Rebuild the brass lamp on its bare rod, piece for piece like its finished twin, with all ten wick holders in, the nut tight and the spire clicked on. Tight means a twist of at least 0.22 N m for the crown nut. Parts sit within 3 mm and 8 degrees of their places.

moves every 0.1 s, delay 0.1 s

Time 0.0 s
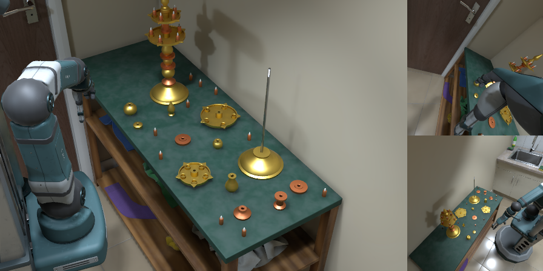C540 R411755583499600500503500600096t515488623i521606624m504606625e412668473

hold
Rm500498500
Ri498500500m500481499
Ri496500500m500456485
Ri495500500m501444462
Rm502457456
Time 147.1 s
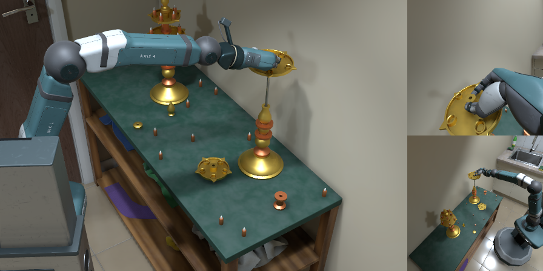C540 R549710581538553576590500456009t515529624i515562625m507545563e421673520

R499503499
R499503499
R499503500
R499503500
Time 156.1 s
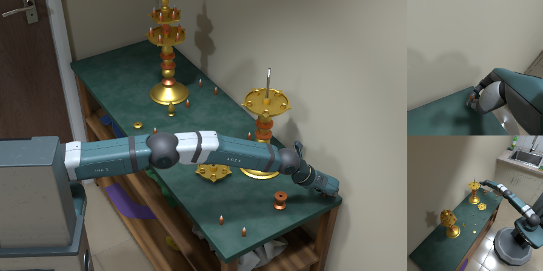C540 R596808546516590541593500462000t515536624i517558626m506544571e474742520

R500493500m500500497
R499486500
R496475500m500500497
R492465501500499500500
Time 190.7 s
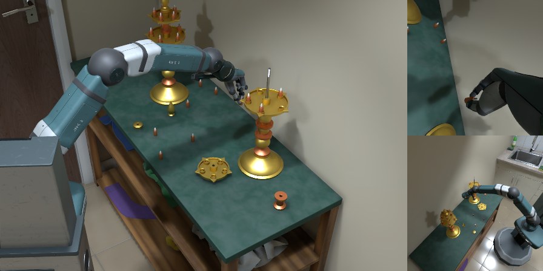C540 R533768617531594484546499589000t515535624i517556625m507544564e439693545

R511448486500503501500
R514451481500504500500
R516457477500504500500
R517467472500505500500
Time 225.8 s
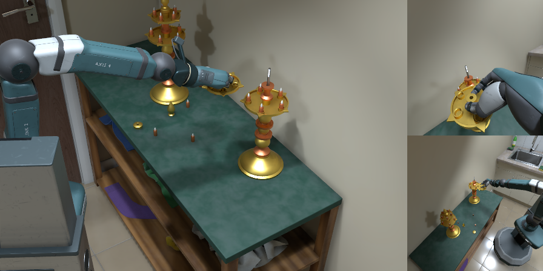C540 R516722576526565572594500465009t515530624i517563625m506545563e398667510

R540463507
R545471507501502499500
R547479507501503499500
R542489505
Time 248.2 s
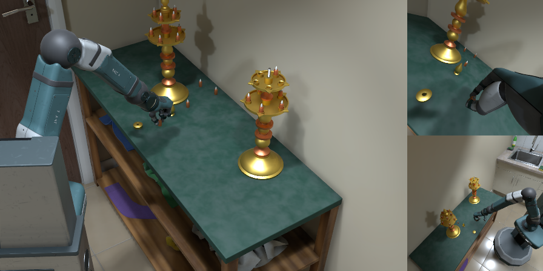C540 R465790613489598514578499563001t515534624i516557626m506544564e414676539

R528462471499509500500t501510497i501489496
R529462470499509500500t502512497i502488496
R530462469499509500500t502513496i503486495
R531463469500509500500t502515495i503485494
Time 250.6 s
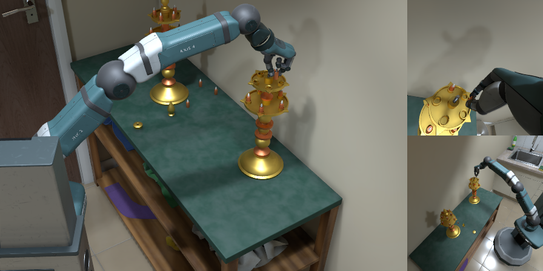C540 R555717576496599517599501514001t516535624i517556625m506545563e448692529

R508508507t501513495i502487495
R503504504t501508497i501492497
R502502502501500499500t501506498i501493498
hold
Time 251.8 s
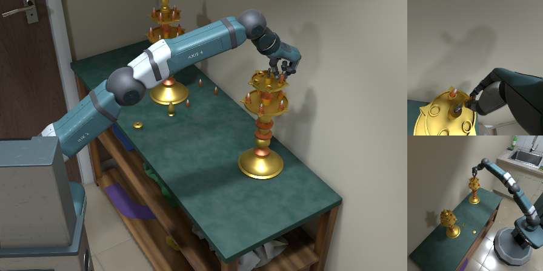C540 R558722579497598517599500514001t516534624i517557626m506545563e453699532

R500504500
R500503500
hold
hold
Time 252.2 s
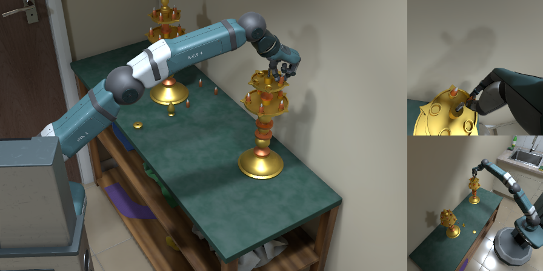C540 R558724579497598518599500514001t516534624i517557626m506545563e452698531

hold
R500502500
R500504500
hold
hold
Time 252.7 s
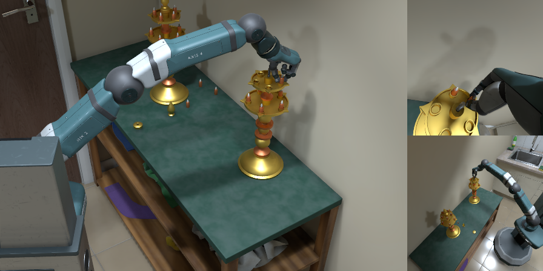C540 R558725579498598518599500514001t516534624i517557626m506545563e452698531

hold
Rt500505499i500494498
Rt500502500i500498500
Rt500499500i500501500
Rt500497500i500503500
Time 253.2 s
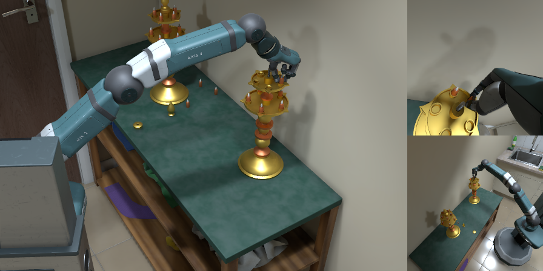C540 R558725579497598518599500514002t516534624i516557626m506545563e452698531

Rt500495500i500505500
R500501500t500493500i499510500m500498503
Rt500495500i499511500m500497505
Rt499499500i498511499m500499507
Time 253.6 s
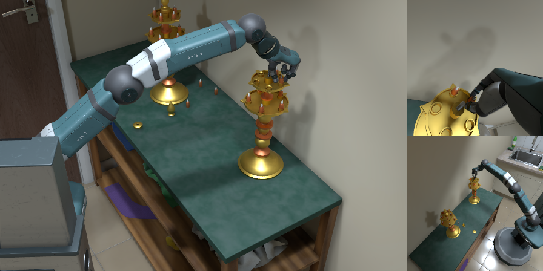C540 R558725579497598518599500514008t516529624i516560625m506545563e452697531

Rt500501500i499506499m500500504
Ri500499500m500500503
Ri500496501m500500502
Rm500500502
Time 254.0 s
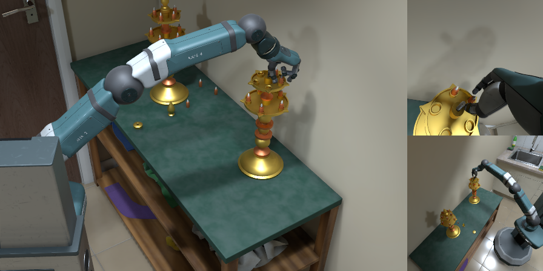C540 R558725579497598517599500514014t515527624i515570625m506543569e452697531

Rm500500502
Rm500500502
R499498500m500500502
R496487500500499499500
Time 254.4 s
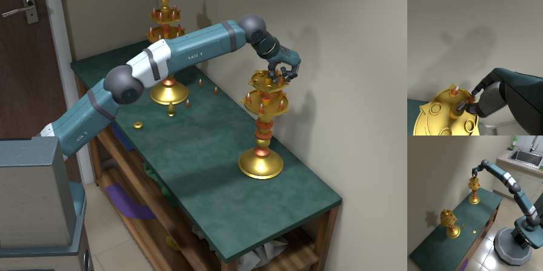C540 R558725579497598518599500514012t515528624i515566626m506542572e452697531

R492474500500498497500m500501502
R480470502500496494500
R468473506500494492500
R455482512500491489500
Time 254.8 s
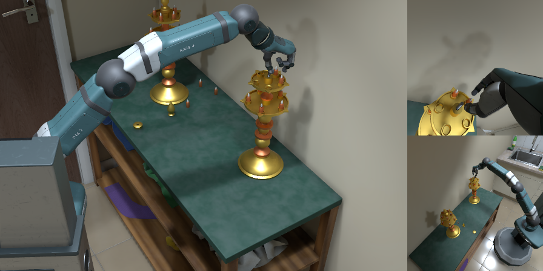C540 R553716580502598518598494518012t515528624i515566626m506543574e447692530

R450494517500488488500
R450507524498487490500
R454518530497486493500
R461528534496486496500
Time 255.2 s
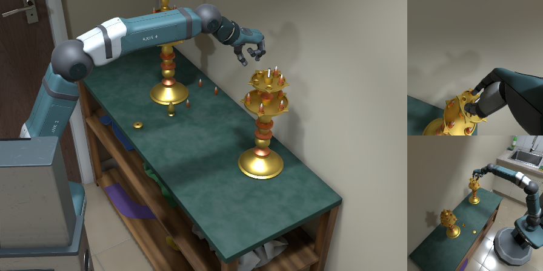C540 R533714588515597518591479535012t515528624i515566626m506543574e424675524

R466533536495487497500
R471536538495487499500
R473537539495488500500
R475539538495488500500
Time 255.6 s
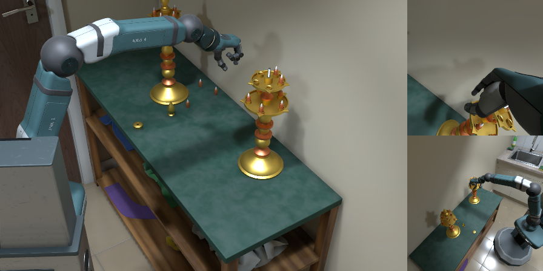C540 R522726601516598515583478551012t515528624i515566626m506543574e418673526

R476540537495488499500
R477541537495488500500
R477541537495489500500
R478541537495489500500
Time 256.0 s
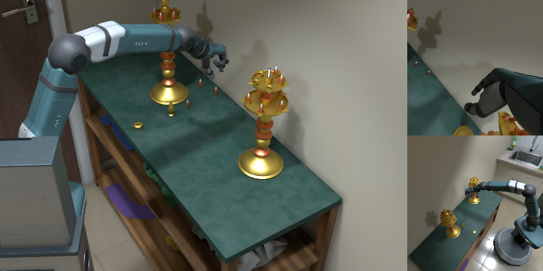C540 R512743616515598509573483567012t515528624i515566626m506543574e420676533

R478541537495488500500
R478542537495489500500
R479542536495489499500
R479541536495489499500
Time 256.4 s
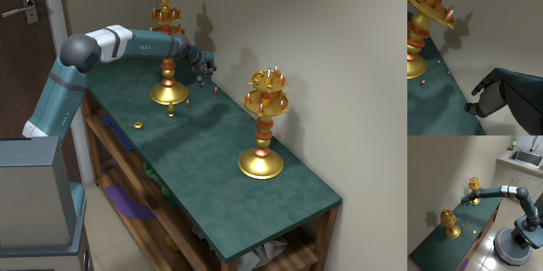C540 R502763632514599503559489580012t515528624i515566626m506543574e424682543

R479542536495489499500
R479542536495489499500
R479542535495490499500
R480542534496491499500
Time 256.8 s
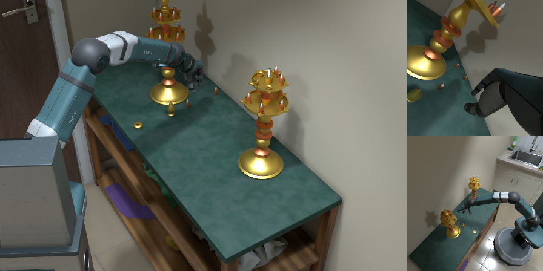C540 R494781647515599497545496589012t515528624i515566626m506543574e428692555

R482541531497492499500
R486534523497493499500
R490524515
R495512508500498500500
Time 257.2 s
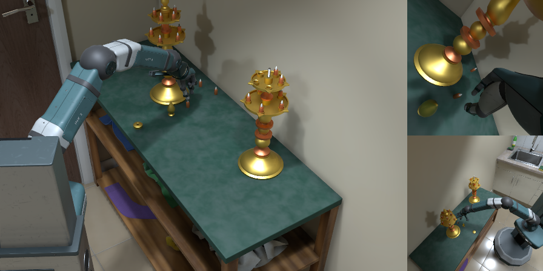C540 R488796658516598494535500594012t515528624i515566626m506543574e429704566

R498504503
hold
hold
R499506503
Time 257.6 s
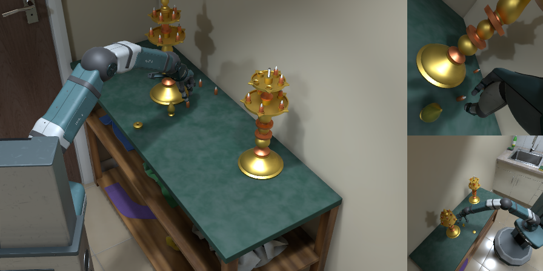C540 R487798659516598494534500594012t515528624i515566626m506543574e429706568

R498512506500499500500
R498517506
R498519504
R499517502
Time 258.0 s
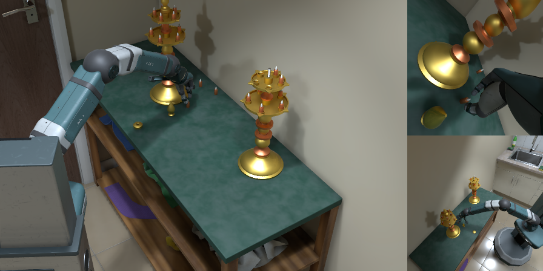C540 R487803661516598494533500594012t515528624i515566626m506543574e430709570

R499512501
hold
R500501500
hold
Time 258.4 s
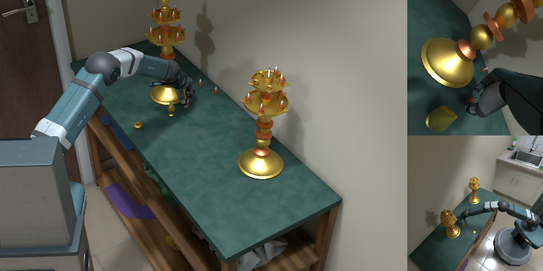C540 R486808662516598494533500594012t515528624i515566626m506543574e431712571

R500500500
Rt500505500i501494500
hold
Rt500505500i501493500
Rt500505500i500493500
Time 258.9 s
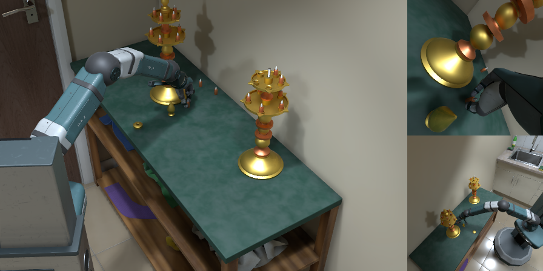C540 R486808662516598494533500594006t515532624i516561626m506543574e431712571

Rt500505500i500494500
Rt500501500
Rt500506498i501493497m500500499
Rt501512496i502487495m500500497
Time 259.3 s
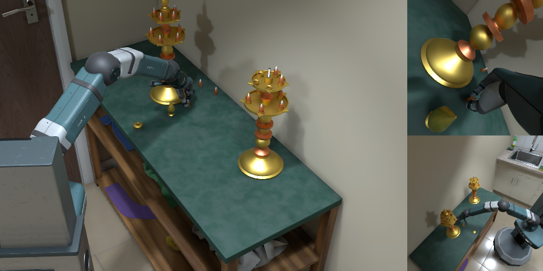C540 R486808662516598494533500594002t515533625i516558627m506543574e431712571

Rt502517494i503484493
Ri503485494m500500497
R500499500t502517494i503484494m500500497
R500493500m500500497
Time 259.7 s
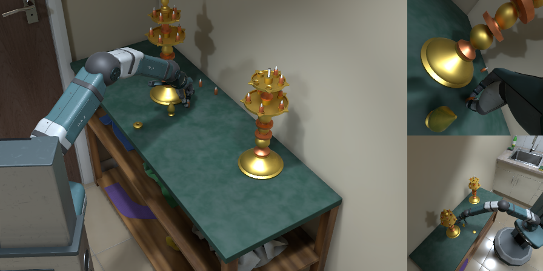C540 R486808662516598494533500594000t515535624i517556626m507544571e431712571

R501486500m500500497
R503476496500501500500
R507467491500502500500i502483493m500500497
R513460484500503500500
